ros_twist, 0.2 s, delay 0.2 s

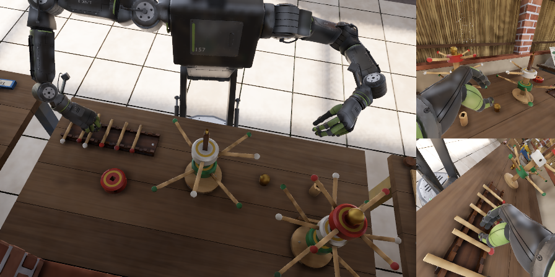R 234 -459 50, -1 -5 -100, 16 99 -5, 14, tips 15 32 125, 24 61 126, 6 62 125, -10 40 66, -21 39 60. L 334 339 263, 11 -73 -68, -90 22 -38, 30, tips 15 -24 125, 24 -69 126, 6 -69 125, -10 -40 66, -21 -39 60. Base. Camera 893 -44 1073, -52 3 -85, -2 100 5

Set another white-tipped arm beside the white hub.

right_twist: {linear: {x: -0.001, y: 0.000, z: -0.032}, angular: {x: 0.00, y: 0.00, z: 0.00}}
right_gripper: {position: 0.015}
right_thumb: {thumb_x: 0.000, thumb_y: 0.000, thumb_z: 0.000}
right_index: {index_x: 0.000, index_y: 0.000, index_z: 0.000}
right_middle: {middle_x: 0.000, middle_y: 0.000, middle_z: 0.000}
right_ring: {ring_x: 0.000, ring_y: 0.000, ring_z: 0.000}
right_little: {little_x: 0.000, little_y: 0.000, little_z: 0.000}
left_twist: {linear: {x: 0.000, y: 0.000, z: 0.000}, angular: {x: 0.00, y: 0.00, z: 0.00}}
left_gripper: {position: 0.030}
left_thumb: {thumb_x: 0.000, thumb_y: 0.000, thumb_z: 0.000}
left_index: {index_x: 0.000, index_y: 0.000, index_z: 0.000}
left_middle: {middle_x: 0.000, middle_y: 0.000, middle_z: 0.000}
left_ring: {ring_x: 0.000, ring_y: 0.000, ring_z: 0.000}
left_little: {little_x: 0.000, little_y: 0.000, little_z: 0.000}
cmd_vel: {linear: {x: 0.000, y: 0.000}, angular: {z: 0.00}}
